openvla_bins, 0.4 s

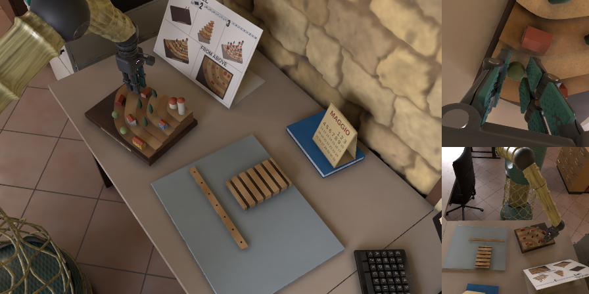R -295 -219 1576, 1 59 81, -49 71 -51, 23. Base. Camera 1217, 0 -59 -81

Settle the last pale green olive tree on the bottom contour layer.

128 128 128 128 128 128 41 128 128 128
